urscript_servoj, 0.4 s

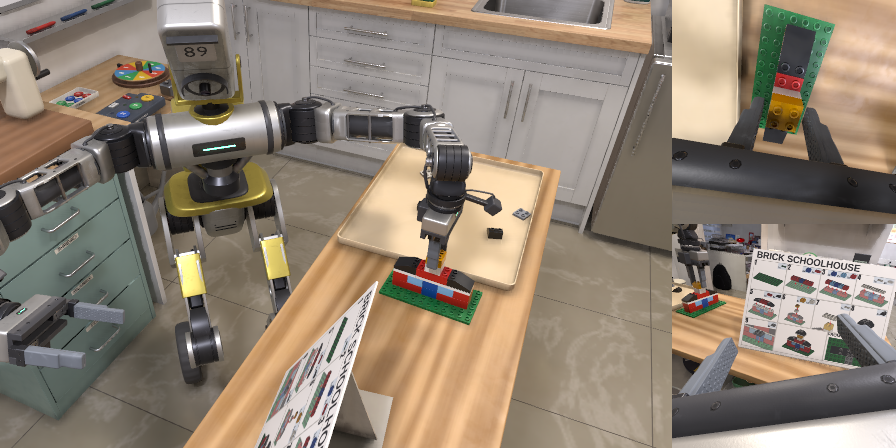R joints 93 46 -86 48 -10 66 -100, 640 -246 213, 40 91 -7, 87 -36 33, 110. L joints 104 49 -86 70 -86 106 67, 517 353 108, 0 0 -100, 71 -70 0, 44. Torso joints 230. Base. Camera 1235 -91 818, -75 25 -61, 31 95 1
servoj([1.6272, 0.8077, -1.4948, 0.8353, -0.1809, 1.1451, -1.7501]) # right
rq_move(0) # right
servoj([1.8105, 0.8597, -1.5060, 1.2206, -1.5083, 1.8557, 1.1658]) # left
rq_move(154) # left
set_torso([0.230])
set_base([0.000, 0.000, 0.0000])

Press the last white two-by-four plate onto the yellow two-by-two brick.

servoj([1.6257, 0.8094, -1.4945, 0.8387, -0.1806, 1.1433, -1.7514]) # right
servoj([1.9016, 0.9081, -1.5470, 1.2713, -1.4578, 1.9006, 1.2053]) # left
set_torso([0.231])
